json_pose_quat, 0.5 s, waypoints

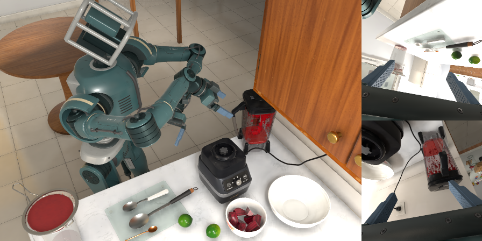R 498 42 316, 67 30 -67, -41 91 0, 110. L 269 -48 160, -11 -87 -48, 99 -11 -4, 110. Base. Camera 663 -986 1165, -24 71 -67, 95 30 -3
{"right": {"position": [0.498, 0.042, 0.316], "rotation": [0.395, -0.194, 0.894, 0.084], "gripper": 0.110}, "left": {"position": [0.269, -0.048, 0.160], "rotation": [0.328, 0.632, 0.583, -0.392], "gripper": 0.110}, "base": [0.000, 0.000, 0.000]}

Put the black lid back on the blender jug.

{"right": {"position": [0.498, 0.041, 0.313]}, "left": {"rotation": [0.328, 0.632, 0.583, -0.391]}}
